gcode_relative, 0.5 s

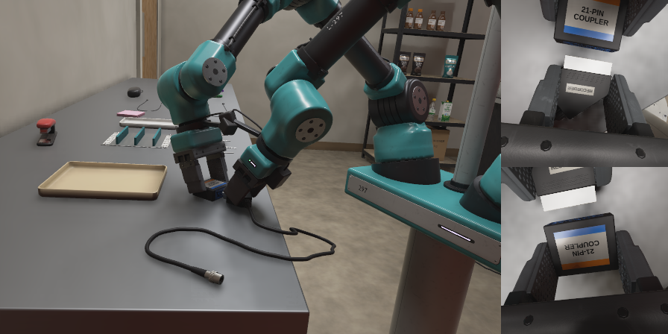R 650 -87 883, -17 33 -93, 89 46 0, 59. L 610 -18 886, 26 -48 -84, -89 -47 0, 46. Camera 953 607 1151, -47 -83 -29, -88 47 7

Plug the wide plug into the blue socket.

T1 G91 G1 X0.0 Y0.0 Z0.0 A0.0 B0.0 C0.0 S49.5
T2 G91 G1 X6.3 Y-9.9 Z-1.3 A0.0 B0.0 C0.0 S35.7
